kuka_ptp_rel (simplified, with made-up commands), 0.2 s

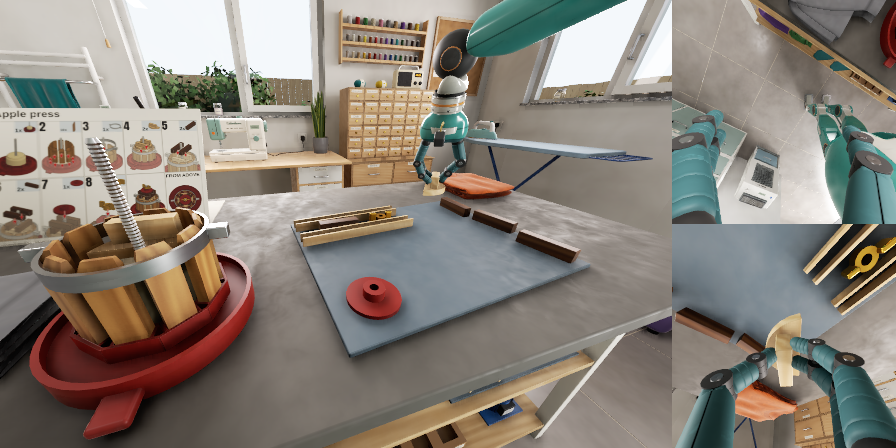R joints 78 100 -88 92 87 -67 -11, 411 -600 939, 9 -27 -96, 91 40 -3, 12, tips 0 -15 145, 12 15 146, -12 15 146. L joints 98 112 -58 120 -58 108 -52, 275 391 1181, 0 0 -100, 0 -100 0, 126, tips 0 75 145, 12 -74 147, -12 -74 147. Torso joints 483. Base. Head -42 26. Camera 176 -62 1071, 67 -61 -44, -67 -74 0

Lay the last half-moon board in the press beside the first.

R: PTP_REL {A1 4.17, A2 0.87, A3 3.78, A4 3.10, A5 0.46, A6 -8.56, A7 4.59}
R: GRIP(0.0)
